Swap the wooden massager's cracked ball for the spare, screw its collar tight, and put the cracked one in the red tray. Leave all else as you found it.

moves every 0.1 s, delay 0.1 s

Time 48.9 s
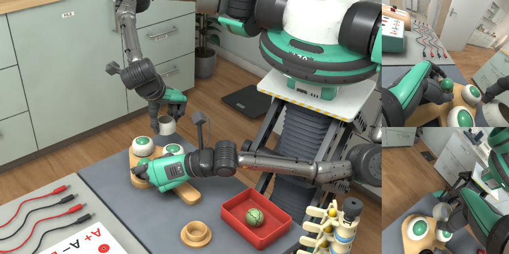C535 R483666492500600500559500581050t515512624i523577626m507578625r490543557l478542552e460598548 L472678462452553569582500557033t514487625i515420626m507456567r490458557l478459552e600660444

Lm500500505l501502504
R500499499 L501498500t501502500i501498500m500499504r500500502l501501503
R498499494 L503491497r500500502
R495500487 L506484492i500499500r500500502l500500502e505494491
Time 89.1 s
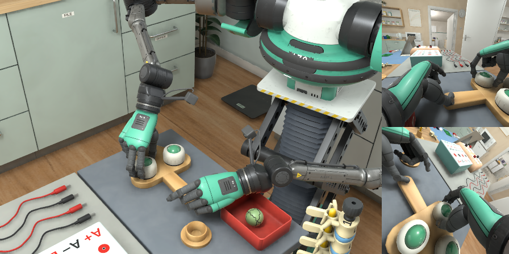C535 R471679464500600500461500408048t517514625i524577626m506577625r490543556l478541551e462609567 L495679438428564528562541567034t517486621i515417626m507456574r490459566l478461559e629667449

hold
hold
hold
hold
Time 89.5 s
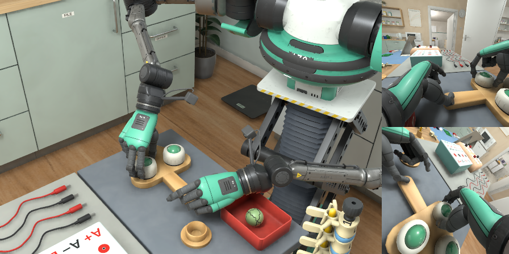C535 R471679464500600500461500408048t517514625i524577626m506577625r490543556l478541551e462609567 L495679438428564528562541567034t517486621i515417626m507456574r490459566l478461559e629667449

hold
hold
hold
hold
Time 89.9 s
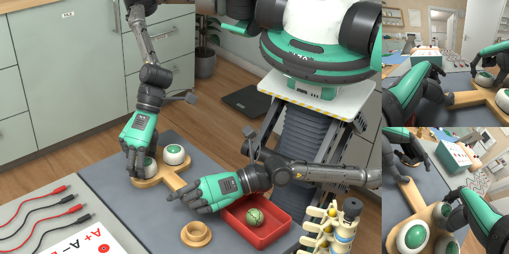C535 R471679464500600500461500408048t517514625i524577626m506577625r490543556l478541551e462609567 L495679438428564528562541567034t517486621i515417626m507456574r490459566l478461559e629667449

hold
hold
hold
hold
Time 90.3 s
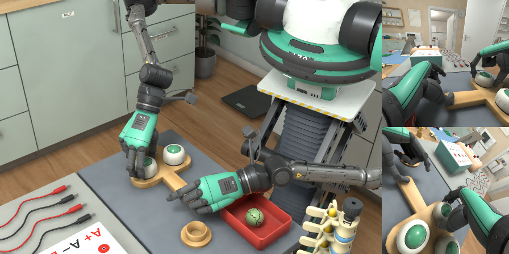C535 R471679464500600500461500408048t517514625i524577626m506577625r490543556l478541551e462609567 L495679438428564528562541567034t517486621i515417626m507456574r490459566l478461559e629667449

hold
hold
hold
hold
